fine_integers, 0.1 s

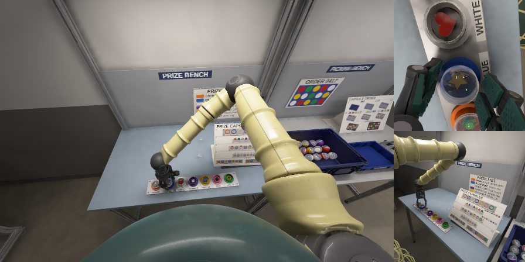R 489 103 44, 0 -1 -100, -84 54 0, 58. Base. Camera 130 -14 826, 69 -12 -71, -17 -99 0
48932,10317,4433,14992,-27518,96,5845,0,0,0

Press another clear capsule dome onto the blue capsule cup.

48969,10333,4444,14961,-27549,110,5839,5,7,2
